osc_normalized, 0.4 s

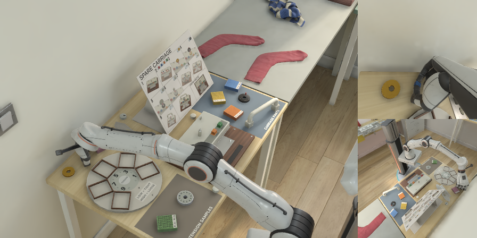R 851 -267 -3, 1 -2 -100, 54 -84 2, 0, tips 25 50 154, 26 82 156, 9 61 96, -13 57 86, -30 57 78. Base. Camera 277 847 1391, 12 -71 -70, -98 -19 1

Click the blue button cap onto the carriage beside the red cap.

[-0.018, -0.001, 0.139, 0.002, -0.012, 0.014, 1.00, 0.000, 0.000, 0.000, -0.001, -0.010, 0.002, 0.001, 0.008, -0.032, -0.003, 0.010, -0.026, -0.008, 0.012, -0.027, 0.000, 0.000, 0.000]
